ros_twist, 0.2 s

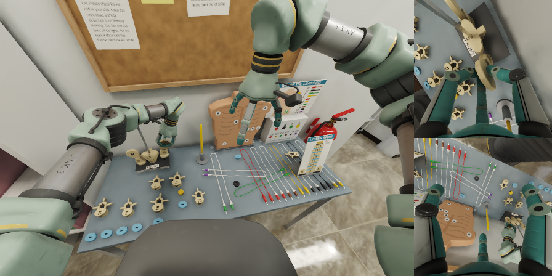R 432 -134 1220, 0 0 -100, 0 100 0, 142, tips 0 -82 147, 71 41 147, -71 41 147. L 626 219 934, -4 39 -92, 99 16 2, 6, tips 0 15 146, 5 -7 142, -6 -7 142. Base. Camera 110 -2 1470, 72 -1 -69, -2 -100 0

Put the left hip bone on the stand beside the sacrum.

right_twist: {linear: {x: 0.000, y: 0.000, z: 0.000}, angular: {x: 0.00, y: 0.00, z: 0.00}}
right_gripper: {position: 0.142}
right_thumb: {thumb_x: 0.000, thumb_y: 0.000, thumb_z: 0.000}
right_index: {index_x: 0.000, index_y: 0.000, index_z: 0.000}
right_middle: {middle_x: 0.000, middle_y: 0.000, middle_z: 0.000}
left_twist: {linear: {x: -0.003, y: 0.028, z: -0.047}, angular: {x: 0.04, y: 0.00, z: -0.02}}
left_gripper: {position: 0.000}
left_thumb: {thumb_x: 0.000, thumb_y: 0.000, thumb_z: 0.000}
left_index: {index_x: 0.000, index_y: 0.000, index_z: 0.000}
left_middle: {middle_x: 0.000, middle_y: 0.000, middle_z: 0.000}
cmd_vel: {linear: {x: 0.000, y: 0.000}, angular: {z: 0.00}}
